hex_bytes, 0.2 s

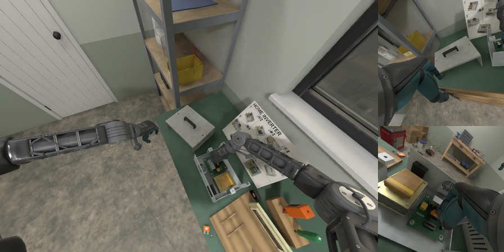R 167 751 208, 0 100 0, -92 0 -38, 0, tips 21 44 80, 18 45 124, 6 43 75, -10 40 66. L -189 594 293, 0 100 0, -53 -1 -85, 26, tips 15 -18 124, 15 -75 126, 7 -43 74, -10 -41 66. Base. Head 11 59. Camera 825, 0 86 52, 100 0 0

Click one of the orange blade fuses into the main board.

8047FA82C800800800FFF8008008007F981980E800800800800800800800800800800800800B95800800800800800800800800800800800800800800800800800
